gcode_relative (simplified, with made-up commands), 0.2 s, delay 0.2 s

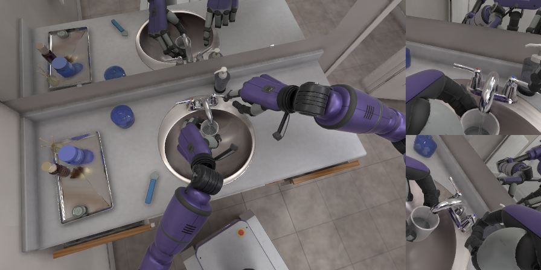R 770 -331 94, 3 -7 -100, 97 26 1, 0, tips 57 137 165, 50 192 213, 10 71 112, -17 65 102, -38 65 95. L 806 -155 -1, 22 -60 -77, -94 -34 0, 73, tips 28 -31 218, 41 -130 220, 11 -130 219, -18 -75 98, -39 -73 89. Camera 523 83 963, 27 -20 -94, -50 -86 4

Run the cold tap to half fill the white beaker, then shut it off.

T1 G91 G1 X-0.3 Y0.2 Z-6.3
T2 G91 G1 X0.0 Y0.0 Z0.0 A0.0 B0.0 C0.0 S58.5
